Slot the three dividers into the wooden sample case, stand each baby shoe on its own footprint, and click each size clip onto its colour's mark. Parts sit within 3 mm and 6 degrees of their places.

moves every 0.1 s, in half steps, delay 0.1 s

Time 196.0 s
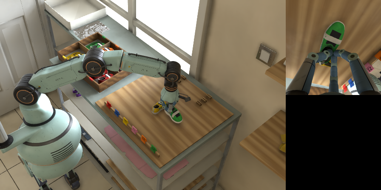C545 R537810530500600500416500446001t500490647i507505646m495505646e451742538

R500474500499500502500
R500490500
hold
hold
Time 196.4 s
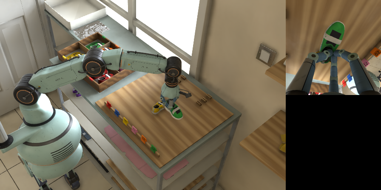C545 R537805531500600500416500447001t500490647i507505646m495505646e451742538

R489486513500496500500
R477476529500490500500
R460480550501484498500
R445492571501478498500
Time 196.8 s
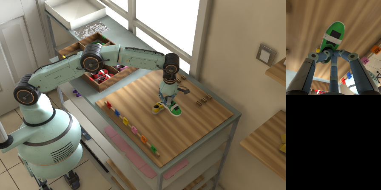C545 R534802535500600500418500442001t500490647i507505646m495505646e449737540

R432498589498472499500
R423500598498468499500
R419498603500466500500
R419498603500466500500
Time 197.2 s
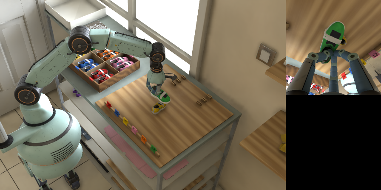C545 R519802555501600499433500426001t500490647i507505646m495505646e436721552

R420498601500468500500
R419500603502468501500
R420500601502468501500
R422498600500466500500
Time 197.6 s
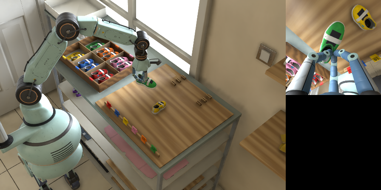C545 R501802577502600500454501411001t500490647i507505646m495505646e421711563

R421498602500466500500i491491493
R420500601500468500500
R420500601502468501500
R421498602501466503500
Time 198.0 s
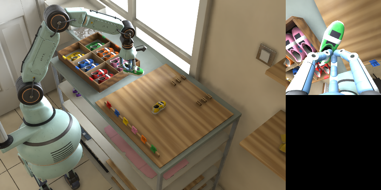C545 R484801600503600499477500403001t500490647i507505646m495505646e408707572

R421498602500466500500
R419500603500466500500
R420500601502468501500
R422500600502468501500
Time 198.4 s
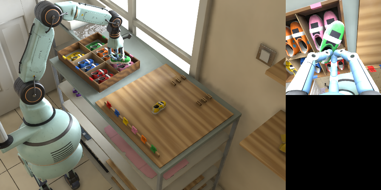C545 R467801623503600500503499400001t500490647i507505646m495505646e398706579

R421500602500468500500
R421500604500466500500
R421500604501466503500
R421500602501466503500
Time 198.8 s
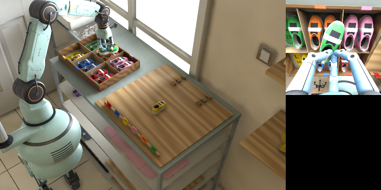C545 R449801645504600500528499404001t500490647i507505646m495505646e391708587

R421500602502468501500
R422500600502468501500
R433500587502472501500
R444502573502476501500
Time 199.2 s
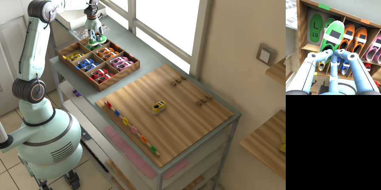C545 R432801668503600500551499414001t500490647i507505646m495505646e386713596

R462506550502484501500
R474512534500490500500
R487510518500494500500
R494506508502496501500
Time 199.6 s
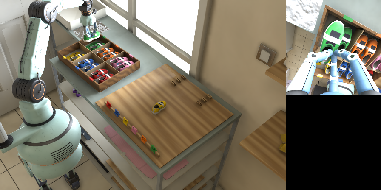C545 R425803678503600500560498420001t500490647i507505646m495505646e384718603

hold
R500500500
hold
hold
R500500500
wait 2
R500508500500502500500
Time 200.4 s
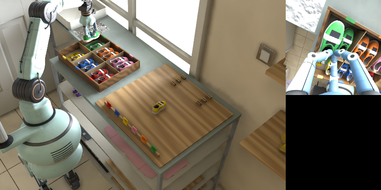C545 R424804679503600501561499421001t500490647i507505646m495505646e384719603

R499516502502504501500
R499534502502504501500
R500550500
R500554500i492491494
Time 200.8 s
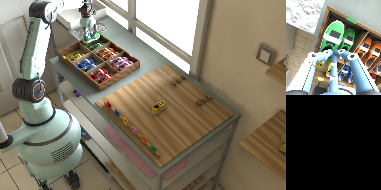C545 R424807679502600502559500419001t500490647i507505646m495505646e384720604

R500546500
R500530500
R500518500
hold
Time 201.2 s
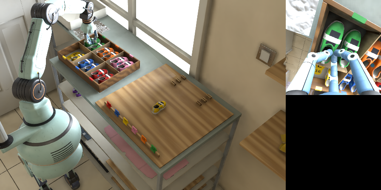C545 R424817679502600502559500419001t500490647i507505646m495505646e385722606

R500504500501502498500
hold
R500500500500500500500
hold
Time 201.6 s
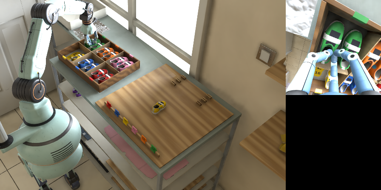C545 R424819679503600502559500419001t500490647i507505646m495505646e385723607

hold
Rt500506497i496495497m505496497
Rt500501500i499500500m501500500
Rt500498500i502501500m498501500
Rt500496500i503502500m496502500
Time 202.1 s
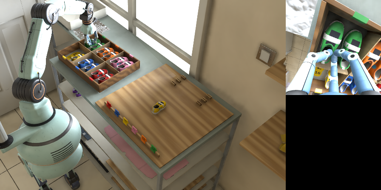C545 R424819679503600502559500419002t500489647i508505646m495506646e385723607

hold
hold
Ri501500500m498501500
Rm498500500
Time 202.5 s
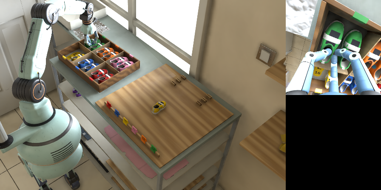C545 R424819679503600502559500419010t500486647i511507646m491508646e385723607

R500494500i501500500m498500500
R500484500m498499500
R500468500
R500450500
R505448494
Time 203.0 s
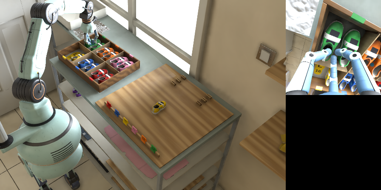C545 R424815679503600502559500419011t500486647i511507646m489507646e385721606

R514462480
R530476461500498500500t500501499
R546490438
R559498420499498502500
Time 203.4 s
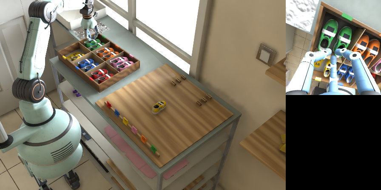C545 R427806674503600502559500419011t500486647i511507646m489507646e385717601

R571500405
R579498398498496499500
R578498395498496499500
R577500397
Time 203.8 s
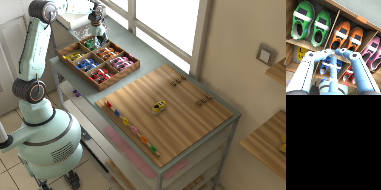C545 R442806654502600502561500421011t500487646i511507646m489507646e389710592

R578500395497498501500
R579500396497496501500
R579502396
R578502395498498499500
